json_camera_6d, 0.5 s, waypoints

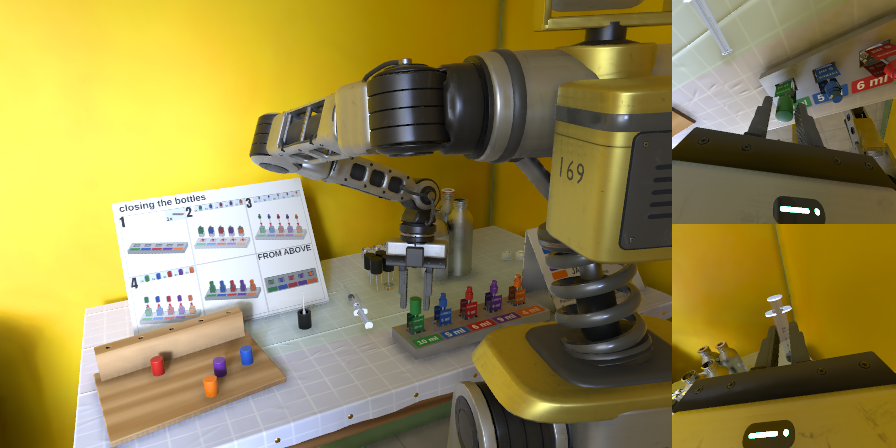R 546 -146 1150, -11 -29 95, 99 -7 9, 15. L 152 151 985, -2 99 12, 97 5 -25, 32. Base. Camera 1293, -4 -95 -31
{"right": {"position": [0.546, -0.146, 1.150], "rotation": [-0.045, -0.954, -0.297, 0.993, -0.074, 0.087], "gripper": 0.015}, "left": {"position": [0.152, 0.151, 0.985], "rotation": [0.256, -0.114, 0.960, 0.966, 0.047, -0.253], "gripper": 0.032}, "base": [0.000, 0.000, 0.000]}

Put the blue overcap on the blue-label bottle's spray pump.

{"right": {"position": [0.546, -0.146, 1.149], "rotation": [-0.045, -0.954, -0.298, 0.993, -0.074, 0.087], "gripper": 0.000}, "left": {"position": [0.140, 0.121, 0.973], "rotation": [0.232, -0.123, 0.965, 0.973, 0.040, -0.229], "gripper": 0.032}, "base": [0.000, 0.000, 0.000]}
